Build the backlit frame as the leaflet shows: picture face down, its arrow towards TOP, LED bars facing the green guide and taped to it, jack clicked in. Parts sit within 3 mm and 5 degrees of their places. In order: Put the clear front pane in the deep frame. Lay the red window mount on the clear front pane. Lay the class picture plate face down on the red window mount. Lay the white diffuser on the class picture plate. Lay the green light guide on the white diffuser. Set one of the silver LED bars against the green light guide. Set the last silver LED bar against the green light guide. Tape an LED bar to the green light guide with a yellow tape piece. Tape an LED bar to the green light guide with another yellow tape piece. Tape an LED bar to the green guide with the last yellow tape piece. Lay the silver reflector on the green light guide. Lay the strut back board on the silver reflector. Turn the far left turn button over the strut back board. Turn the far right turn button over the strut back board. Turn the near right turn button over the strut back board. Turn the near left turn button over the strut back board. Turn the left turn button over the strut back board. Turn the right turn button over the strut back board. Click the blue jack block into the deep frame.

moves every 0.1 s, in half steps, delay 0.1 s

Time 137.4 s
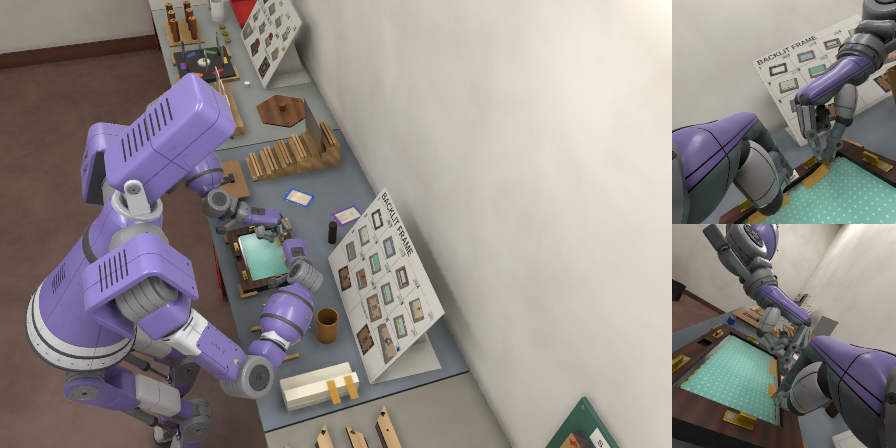C547 R479834527488591539486460590000t515543624i516553625m506545563r490544556e461806419 L474832541545588487411543487000t521456580i517453624m506457574r490459566e394760597

L503510491
R500500500 L501504496
hold
hold
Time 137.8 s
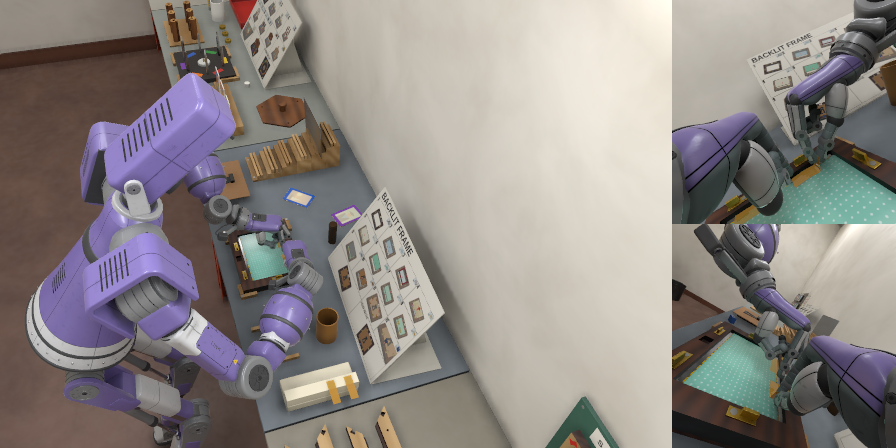C547 R479835527488591539486460591000t515543624i516553625m506545563r490544556e461806420 L475834538545588487411543487000t521456580i517453624m506457574r490459566e397763596

hold
hold
L499500502
hold
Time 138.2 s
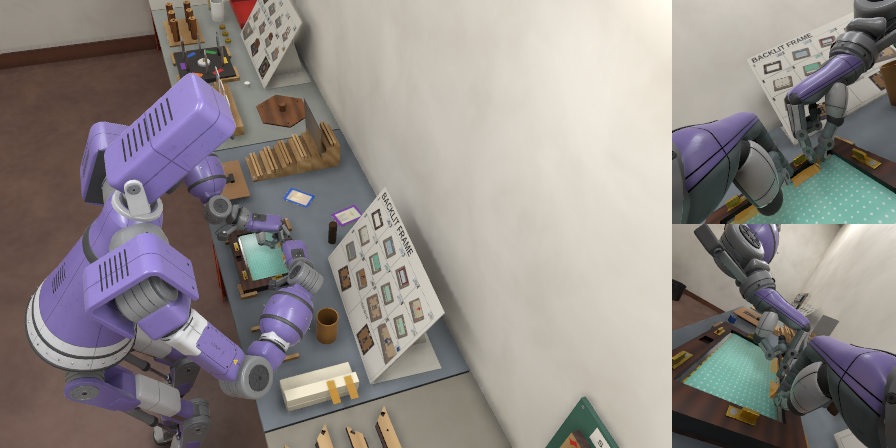C547 R479835527488591539486460591000t515543624i516553625m506545563r490544556e461806420 L475834539545588487411543487000t521456580i517453624m506457574r490459566e397763596

hold
hold
L503508492
L504518487
L505518491
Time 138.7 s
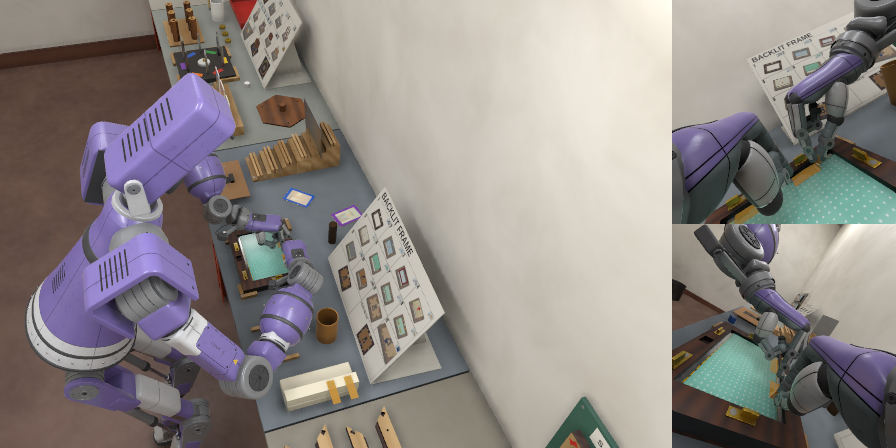C547 R479835527488591539486460591000t515543624i516553625m506545563r490544556e461806420 L475836538545588487411543487000t521456580i517453624m506457574r490459566e399764595

L503512499502500501500e513502498
L500508500
L500508500
hold
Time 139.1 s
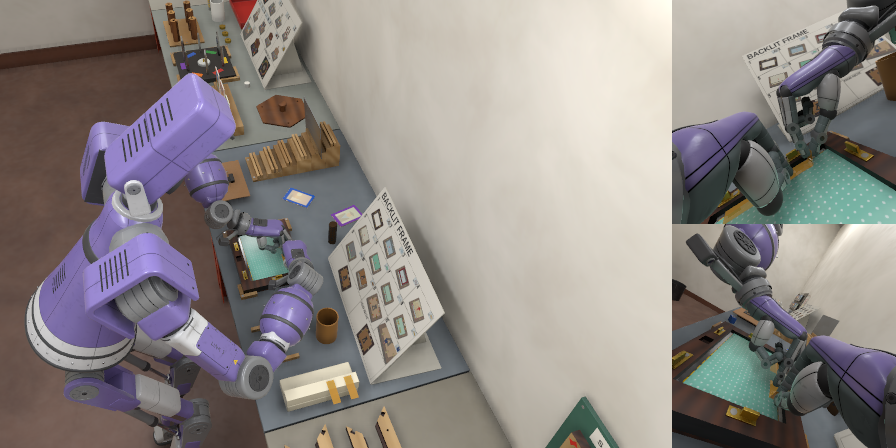C547 R479835527488591539486460591000t515543624i517553625m506545563r490544556e461806420 L475838537545589488411543487000t521456580i517453624m506457574r490459566e400765594

hold
Li500499500
hold
Rt501508497i501493497
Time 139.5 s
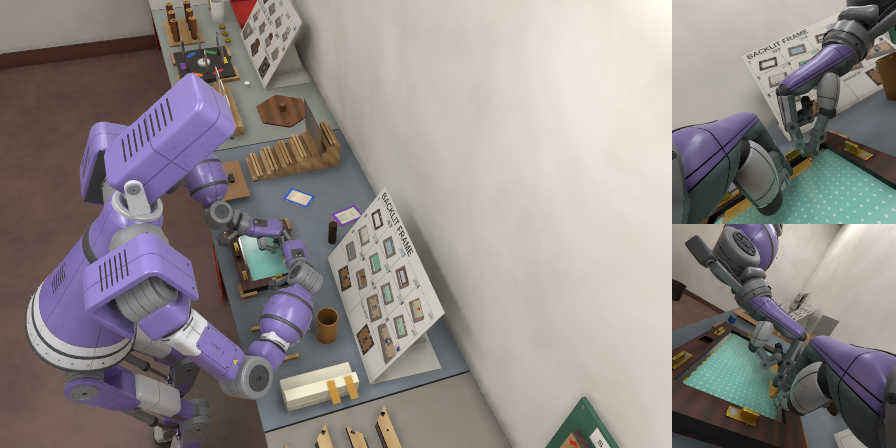C547 R479835526488591539486460591000t515542624i517553625m506545563r490544556e461806419 L475838537545588488411543487000t521456580i517453624m506457574r490459566e400765594

Rt500503499i500498499 Li499497501
Rt500499500i500501500
Rt500499500i500501500
Rt501498500i500502500
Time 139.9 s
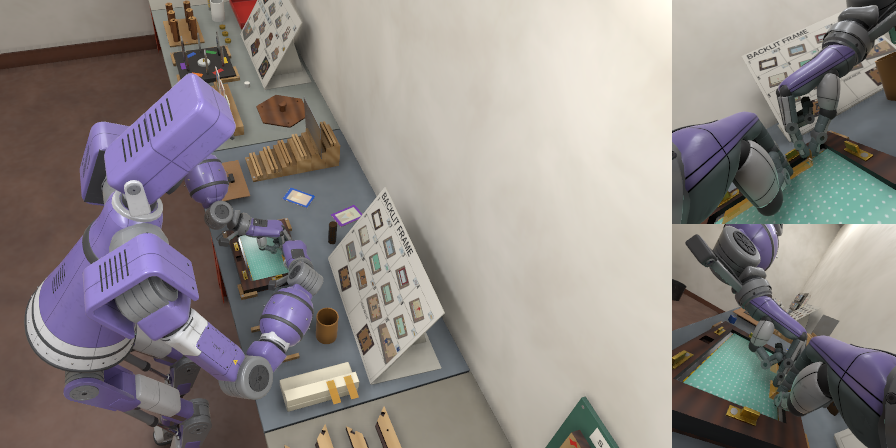C547 R479835527488591539486460591000t515541624i516554625m506545563r490544556e461806420 L475838537545588488411543487000t521456580i517452625m506457574r490459566e400765594

Rt501498500i500503500
Rt500493500i499506500m500500502r500499502
Rt500492500r500499505
Rt500493500m500499507r500499505
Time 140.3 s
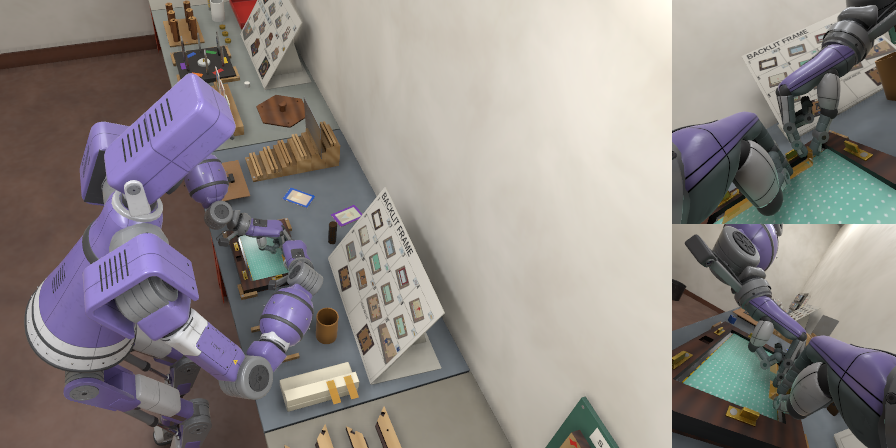C547 R479835527488591539486460590000t515536624i516558625m506545564r490543557e461806420 L475838537545589488411543487000t521456580i517452625m506457574r490459566e400765594

Rt501495500m500499504r500499505
Rm500499507r500499505 Li500499500
R501498496m500500505r500498504
R502498494m500500505r500499503
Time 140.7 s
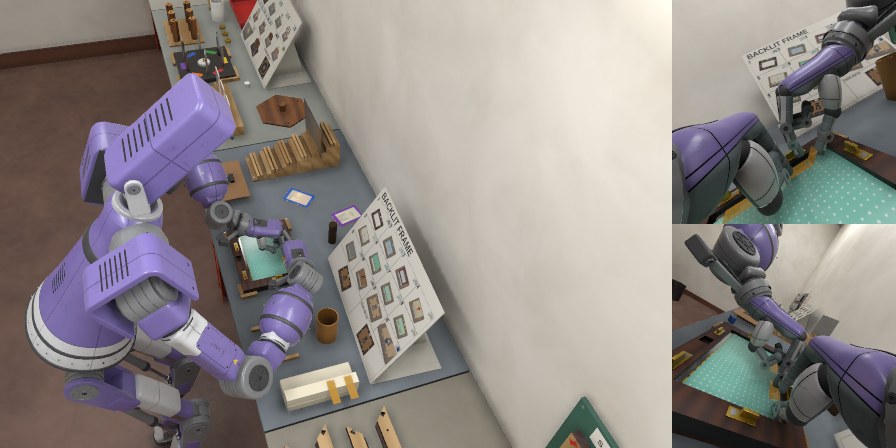C547 R479835527488591539486460590006t515531624i516560625m506543570r490541564e461806419 L475838537545589488411543487000t521456580i517453624m506457574r490459566e400765594

R503496492 Li499497501
R503496492t500502500
R503494492
R503492492t500503500
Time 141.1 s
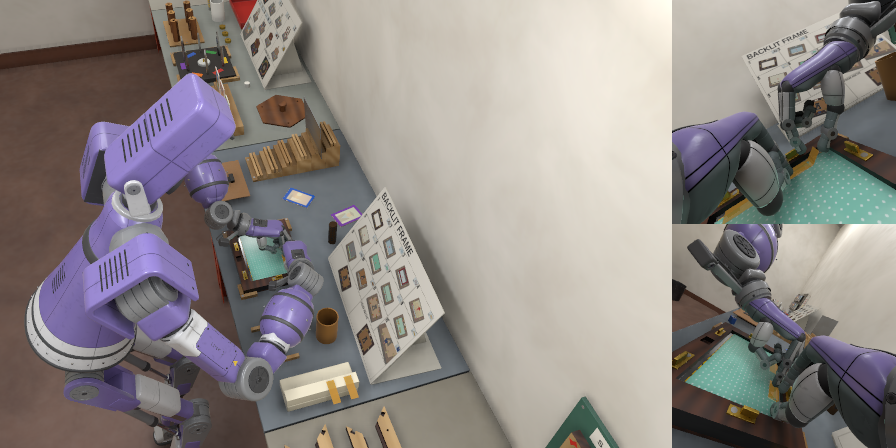C547 R480834525488591539486460591006t516531624i516560625m506544574r490541566e461806418 L475838537545588488411543487000t521456580i517452625m506457574r490459566e400765594

R505488491
R506482489 L500502500
R505472485 L501494498
R508464475502500501500 L502486494i500499500
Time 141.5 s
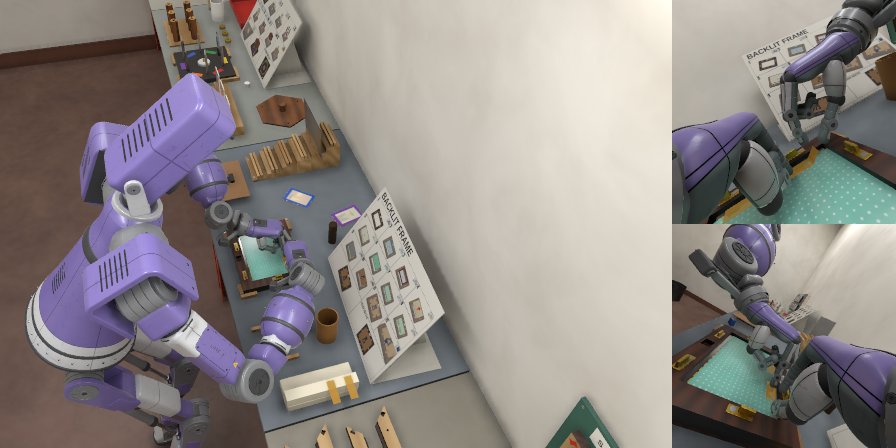C547 R480831523488591539486460590004t516533624i516560625m506544574r490541566e463804416 L475838537545589488411543487000t521456580i517451625m506457574r490459566e400765594

R515470442504498501500 L508488482
R520480408506494500500 L510500472i500501500
R522486391507494498500 L506512477i500498501
R522486391506494500500 L503516491i500499500
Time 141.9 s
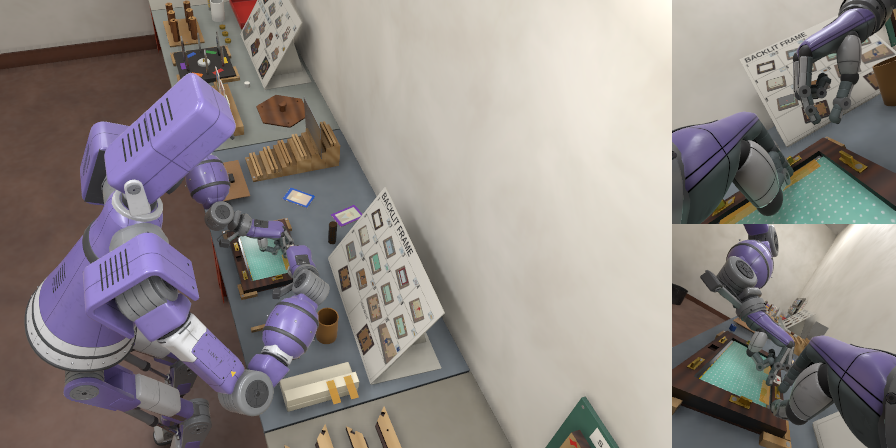C547 R484825508488590542484457589004t516533624i516560625m506544574r490541566e461800401 L477837533545589488411543487000t521456580i517453624m506457574r490459566e404767593

R520486391506492500500
R520486389506492500500
R525490388506494500500 L499494497i499498501
R529494394506494500500 L500486494
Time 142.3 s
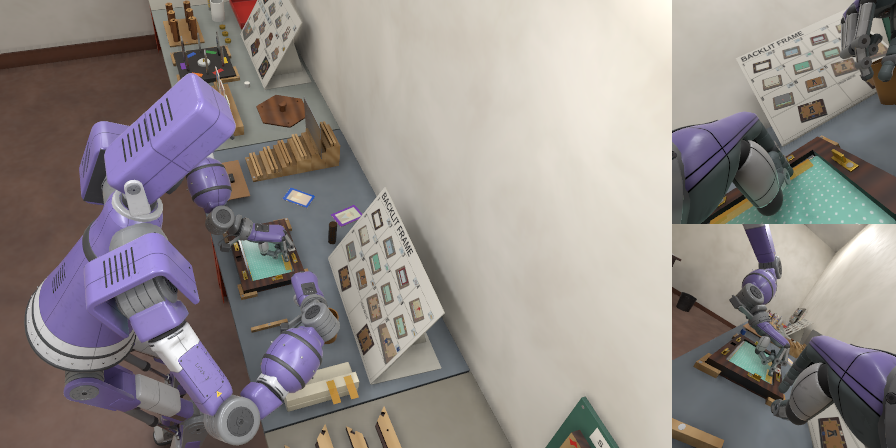C547 R488822484486588545479453586004t516533624i516560625m506544574r490541566e455794385 L477838532545589488411543487000t521456580i518453624m506457574r490459566e404767593

R534494393e484464453 L506488483e518498496
R538496393502496501500e491464459 L509500473i500499500e531506489
R541498396502498501500e494470468 L507510479
R541498398502498501500e498474476 L503516492
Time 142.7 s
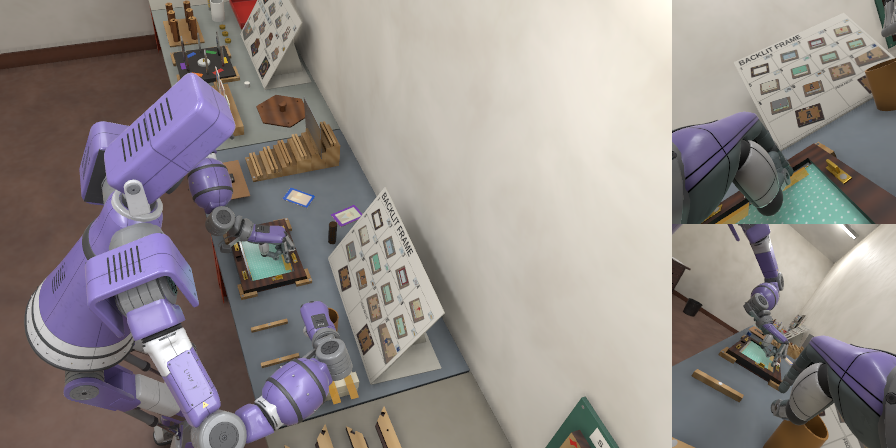C547 R496820461485587548477450583004t516533624i516560625m506544574r490541566e452787376 L478837528545589488411543487000t521456580i517454624m506457574r490459566e409768591

R541498398502498501500e502476482 L501512498
R540500400e508480490 L500504500
R543502398500498500500e513482498 L500492500
R543502396500498500500e521484505 L494480504
